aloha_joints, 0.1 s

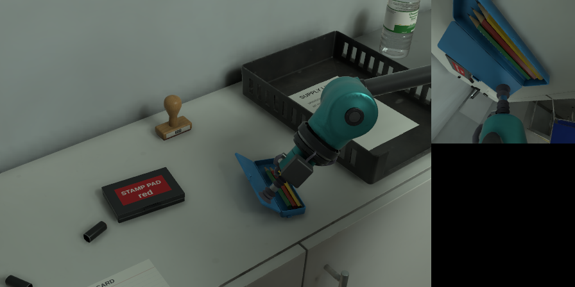R joints 43 71 -35 92 -95 37 -81, 478 -330 34, 58 28 -76, -81 16 -56, 0. Torso joints 412. Camera 447 377 667, 12 -79 -60, -99 -16 1
[0.751, 1.237, -0.612, 1.598, -1.657, 0.652, -1.420, 0.00, 0.412]

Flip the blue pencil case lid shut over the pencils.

[0.715, 1.255, -0.600, 1.647, -1.830, 0.526, -1.163, 0.00, 0.412]
